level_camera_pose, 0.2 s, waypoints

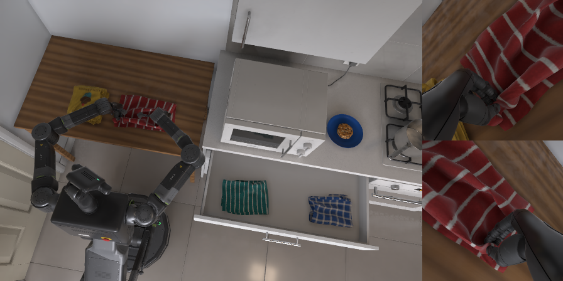R -207 1639 675, -2 95 -31, 7 31 95, 0, tips 11 40 123, 22 51 125, 3 56 125, -10 42 58, -22 41 52. L -452 1637 715, -8 95 -30, -23 -31 -92, 0, tips 15 -41 123, 22 -55 126, 3 -56 125, -13 -52 122, -29 -55 110. Base. Camera 2441, 5 94 34, 100 -5 0
R448910419498595469507531595000t500500500i500500500m500500500r500500500l500500500 L387909429492595470477469408000t500500500i500500500m500500500r500500500l500500500 B500500500

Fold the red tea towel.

R448910418498596473507527596035t504480501i502519500m503517500r500499507l501499505 L387909428493596474476473407034t500521501i499482499m501484499r500483500l501482500
